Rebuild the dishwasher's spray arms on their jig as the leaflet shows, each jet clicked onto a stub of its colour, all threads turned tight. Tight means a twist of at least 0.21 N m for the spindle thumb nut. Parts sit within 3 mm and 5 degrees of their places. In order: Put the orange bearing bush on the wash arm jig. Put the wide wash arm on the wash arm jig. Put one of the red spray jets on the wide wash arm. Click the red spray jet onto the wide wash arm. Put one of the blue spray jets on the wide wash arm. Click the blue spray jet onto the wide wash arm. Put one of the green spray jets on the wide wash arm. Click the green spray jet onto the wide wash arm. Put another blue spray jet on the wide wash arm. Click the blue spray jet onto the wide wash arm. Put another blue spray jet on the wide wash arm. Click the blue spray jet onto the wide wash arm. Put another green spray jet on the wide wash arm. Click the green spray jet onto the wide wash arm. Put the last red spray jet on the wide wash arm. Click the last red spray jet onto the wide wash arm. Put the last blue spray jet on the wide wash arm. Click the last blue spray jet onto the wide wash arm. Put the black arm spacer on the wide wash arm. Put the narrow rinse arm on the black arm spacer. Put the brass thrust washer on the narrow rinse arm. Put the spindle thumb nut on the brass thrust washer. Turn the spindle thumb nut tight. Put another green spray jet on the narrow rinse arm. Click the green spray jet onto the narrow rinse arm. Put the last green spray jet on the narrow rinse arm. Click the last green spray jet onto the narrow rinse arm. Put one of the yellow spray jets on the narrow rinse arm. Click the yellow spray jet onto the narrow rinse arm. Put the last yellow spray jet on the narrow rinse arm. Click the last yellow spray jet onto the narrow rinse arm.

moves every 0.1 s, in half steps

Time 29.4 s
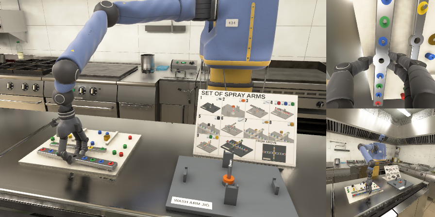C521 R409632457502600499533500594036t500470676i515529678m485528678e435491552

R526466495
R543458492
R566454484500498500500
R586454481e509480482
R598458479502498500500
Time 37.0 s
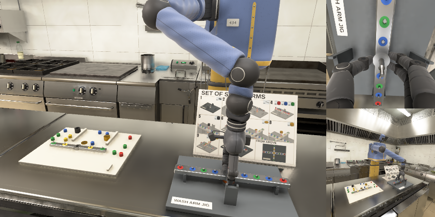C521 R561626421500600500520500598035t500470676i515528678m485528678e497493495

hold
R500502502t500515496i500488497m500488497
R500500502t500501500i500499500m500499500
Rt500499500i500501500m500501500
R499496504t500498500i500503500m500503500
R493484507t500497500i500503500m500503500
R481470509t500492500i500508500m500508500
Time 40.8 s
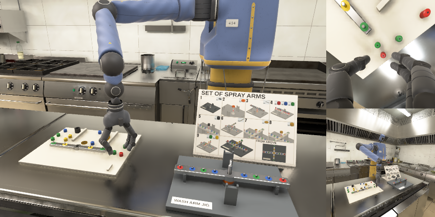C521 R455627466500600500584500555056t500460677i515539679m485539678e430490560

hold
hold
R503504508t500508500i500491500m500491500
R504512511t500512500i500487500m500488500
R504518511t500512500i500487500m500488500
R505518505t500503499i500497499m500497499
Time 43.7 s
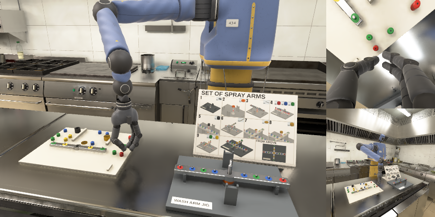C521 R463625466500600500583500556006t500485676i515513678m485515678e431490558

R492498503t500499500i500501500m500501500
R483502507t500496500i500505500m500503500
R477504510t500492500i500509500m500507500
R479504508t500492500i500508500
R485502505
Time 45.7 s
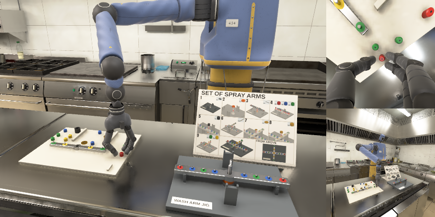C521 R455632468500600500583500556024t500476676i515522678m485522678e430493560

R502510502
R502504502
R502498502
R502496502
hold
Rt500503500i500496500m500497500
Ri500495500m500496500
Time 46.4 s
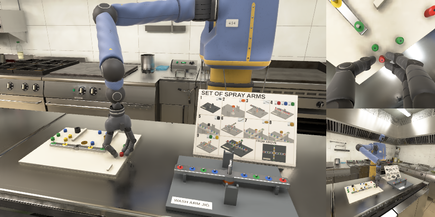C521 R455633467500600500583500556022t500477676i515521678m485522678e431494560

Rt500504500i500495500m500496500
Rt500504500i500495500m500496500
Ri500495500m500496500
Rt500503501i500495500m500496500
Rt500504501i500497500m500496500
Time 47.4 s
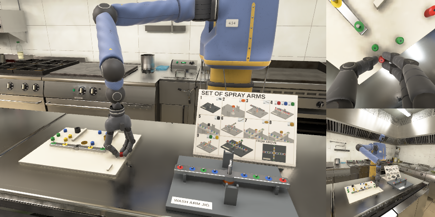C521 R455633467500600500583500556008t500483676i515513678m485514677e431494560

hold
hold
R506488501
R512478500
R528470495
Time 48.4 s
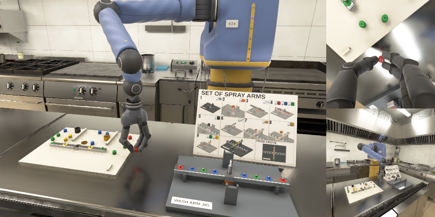C521 R473624463500600499580501560008t500483676i515512678m485514677e435490552

R607476473502484500500e538498440
R608480477500482500500e542498436
R605476475500482500500e544494437
R605476475500484498500e546498437
R607476475500484498500
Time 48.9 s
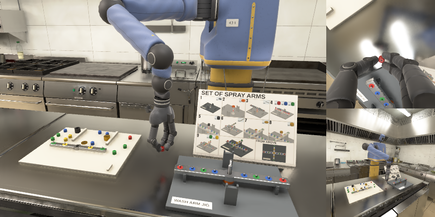C521 R503618455500600500568500573008t500483676i515512678m485514677e446488535

R607478475500482500500
R605476473500482500500
R607478473500484500500e562494434
R607478471500484500500
R607480471500484498500
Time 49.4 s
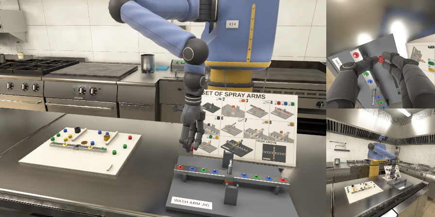C521 R532613448500600500556500583008t500483676i515512678m485514677e461486519

R606478469500484498500
R604484469500482500500
R604484466500482500500e581494441
R603488462500484500500
R605490459500484500500e595480441
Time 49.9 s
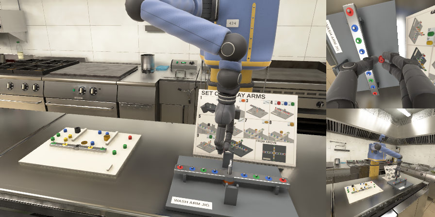C521 R559609438500600500542500591008t500483676i515512678m485514677e482485503

R602494458498484500500e600470444
R599492450498484500500e601482450
R597500448498482500500e602504456
R592508445500482500500e605518459
R589504440498484498500
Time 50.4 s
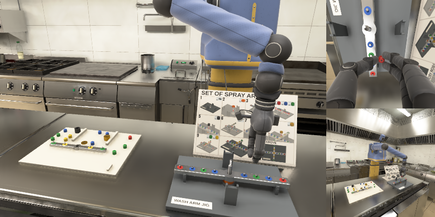C521 R583610426500600500528500596008t500483676i515512678m485514677e510482490

R582512447498488500500
R571512453498492500500
R555512466
R537512477
R522512488
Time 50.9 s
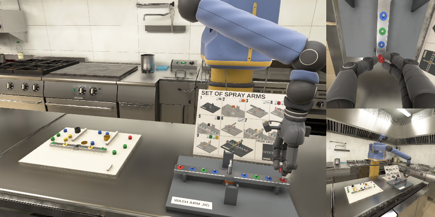C521 R602613413500600501521499598008t500483676i515512678m485514677e531486484

R511512494
R506508499t500502500i500499500m500498500
hold
hold
hold
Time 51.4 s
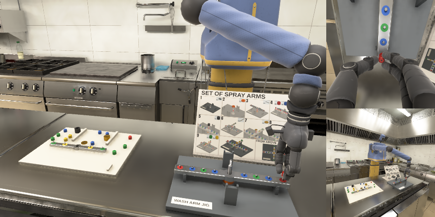C521 R604616411500600500521500598008t500483677i515513678m485513678e533488484

hold
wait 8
R501504504
R501510508
R503514508
R503512504
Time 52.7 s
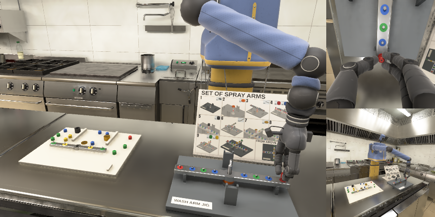C521 R604618412500600500521500598008t500483677i515513678m485513678e533489484

R502512502
R502510502
R502506502
hold
hold
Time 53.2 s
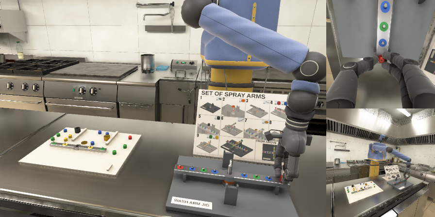C521 R604620412500600500521500598007t500483677i515513678m485513678e533491484

Rt500501500m500499500
R500496502i500499500m500499500
Rt500499500i500501500m500501500
R503492504t500498500i500502500m500502500
R503482504t500496500i500504500m500504500
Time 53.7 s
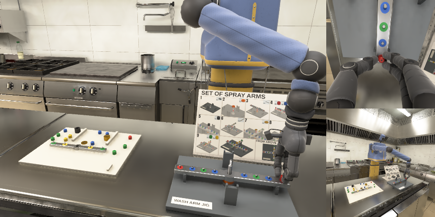C521 R604619412500600500521500598010t500482677i515514678m485515678e533491484

R503472506t500495500i500505500m500505500e502484500
R504472511t500495500i500508500m500507500e502482498
R505476519
R507486529
R508498533
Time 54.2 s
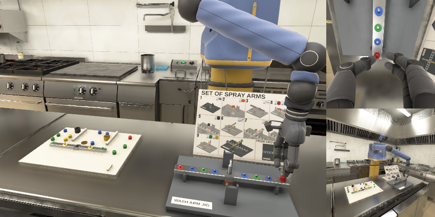C521 R604614417500600500521500598024t500476677i515523679m485522678e530486484

R506506523
R506512511
R505514503
R502514500
R502516500
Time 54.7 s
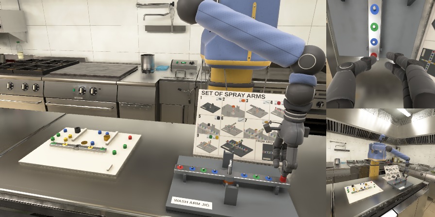C521 R605617418500600499521501598022t500478676i515523679m485522678e529488485

R502520502
Rt500497501
hold
Rt500496502
R501516506504498499500t500495503
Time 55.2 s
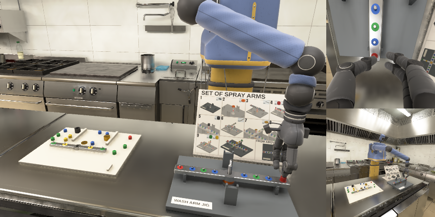C521 R605617418500600498521502598021t500479675i515523679m485522678e530488484

Rt500494503
Rt500493504
R503514506
R503504506t500492504
R501492506t500492504
R492480510
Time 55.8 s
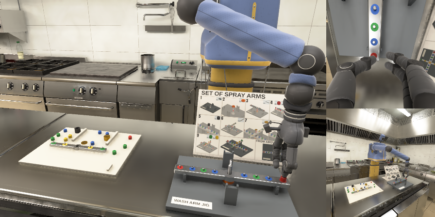C521 R605617418500600499520501598024t500476677i515523679m485522678e529488485

R475468517t500494502
R451462531t500502499
R427466545t500504498
R412476552t500505498e405476527
R404484555
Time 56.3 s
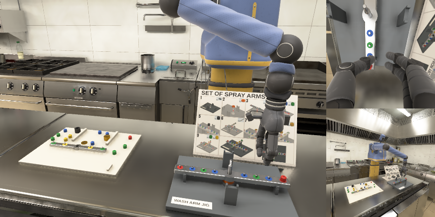C521 R589609427500600499520501598025t500475677i515523679m485522678e510481490

R404488555
R404490555
R404492555
R402494556e409490550
R403496558e412490554
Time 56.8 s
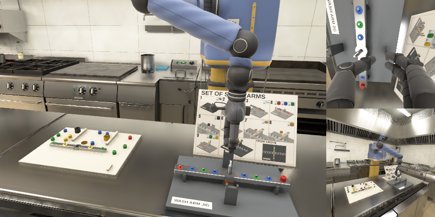C521 R563607441500600499520501598024t500476677i515523679m485522678e484477502

R401498558e415496558
R402498556e415498562
R404502555e422500563
R403504558e424498566
R403504558
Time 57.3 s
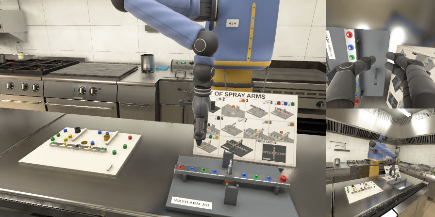C521 R535608457500600499520500598024t500476677i515523679m485522678e460475520

R404504555
R404506555
R402508556e435504579
R404508555e439502580
R403510558e443504581
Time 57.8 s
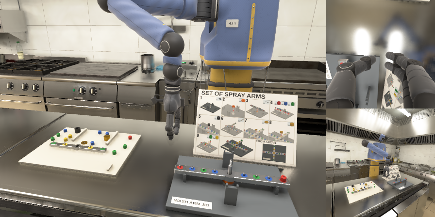C521 R508611471500600499520500598024t500476677i515523679m485522678e442476541

R405512557e444506585
R404512555e448510586
R404512555e454512585
R404512555e456508587
R404510555e459514590
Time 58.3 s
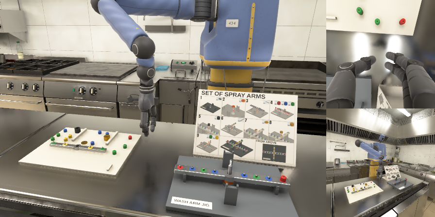C521 R484614484500600500520500598024t500476677i515523679m485522678e428477565

R404510555
R403512558e464534598
R402508556e472528592
R403512558e476516585
R404510555e481508578
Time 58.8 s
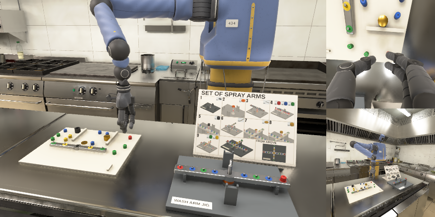C521 R457618499500600500520500598024t500476677i515523679m485522678e419482590

R406510555
R404512555
R406512555
R412512552
R425514546
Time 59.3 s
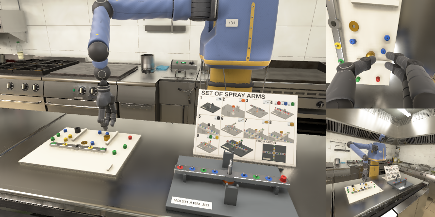C521 R429622515500600500520500598024t500476677i515523679m485522678e416485610

R445514534
R463512523
R478512514
R489510508
R497506505500500500500
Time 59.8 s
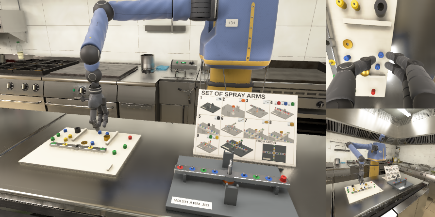C521 R418627520500600500520500598024t500476677i515523679m485522678e416486615

hold
hold
hold
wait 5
R504494501
hold
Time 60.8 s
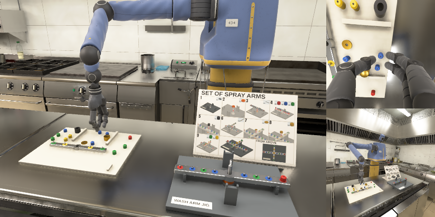C521 R418627520500600500520500598024t500476677i515523679m485522678e416487615

hold
hold
R500506500
R499514496
R499518496
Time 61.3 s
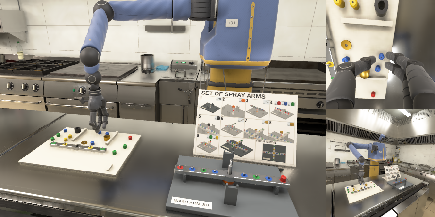C521 R418629520500600500520500598024t500476677i515523679m485522678e416487614

R500518500
R502516502
R503510504
R502502502
hold
hold
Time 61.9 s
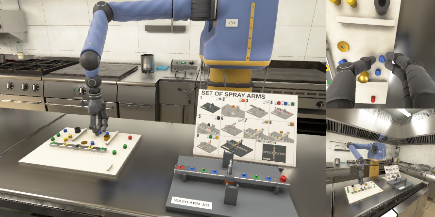C521 R418633520500600500520500598024t500476677i515523679m485522678e416488612

hold
Rt500506500i500494500m500495500
hold
Rt500506500i500494500m500495500
Rt500506500i500494500m500495500
Ri500495500m500495500
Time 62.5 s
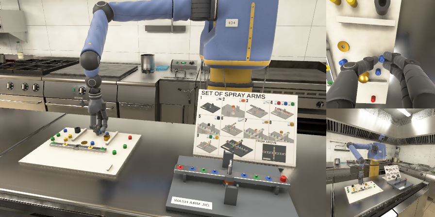C521 R418633520500600500520500598009t500484677i515516679m485516678e416488612

Rt500502499i500498499m500499500
Rt500502499i500498499
hold
Rt500503499i500496499m500498499
hold
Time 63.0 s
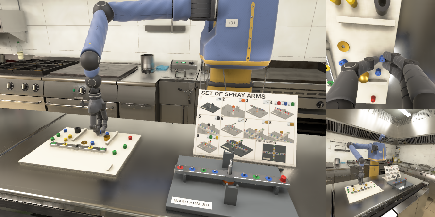C521 R418633520500600500520500598007t500485677i515515679m485515678e416488612

hold
R504486501
R506474501
R513460496
R527450491
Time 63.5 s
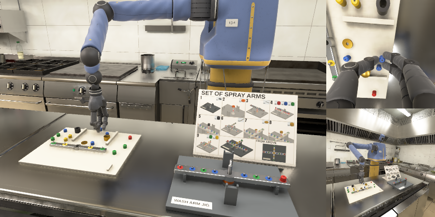C521 R419627519500600499520501598007t500485677i515514679m485514678e416487614

R551446479
R573450465
R590462458
R598476454
R601484452e508494430
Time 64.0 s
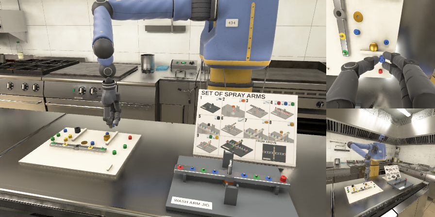C521 R441618508500600500520500598007t500485677i515514679m485514678e416486606

R601484452e510490421
R602482454
R602484454
R600486454
R602484454
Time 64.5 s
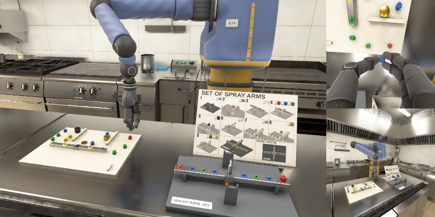C521 R467614495500600500520500598007t500485677i515514679m485514678e421484585

R602484454e526494416
R602486454
R601484452
R600486454
R599484452
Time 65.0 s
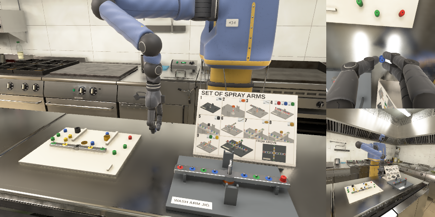C521 R494611482500600500520500598007t500485677i515514679m485514678e429483561

R602484454
R601484452
R601486452
R599488450
R599488448
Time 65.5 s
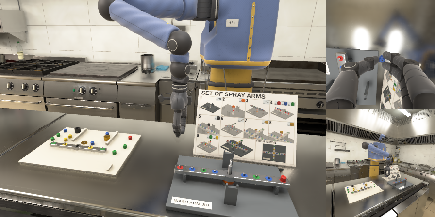C521 R518608470500600500520500598007t500485677i515514679m485514678e444484538

R599488448
R598490446
R596492445
R595494443
R595496441
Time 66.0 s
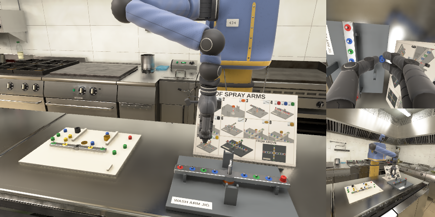C521 R546607453500600501520499598007t500485677i515514679m485514678e463486517

R593498439498500500500
R591500437
R588502436
R586506432
R585508430
